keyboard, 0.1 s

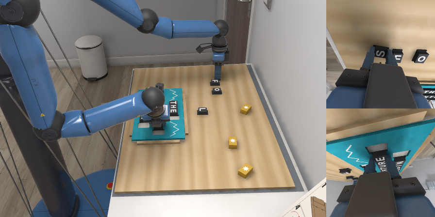R -63 762 929, 1 85 52, -100 0 1, 34. L 210 774 1277, 0 100 0, -18 0 -98, 33. Base. Camera 1590, -3 60 80, 100 6 0

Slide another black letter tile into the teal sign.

R> z15 L> a1 r8 s1 x9
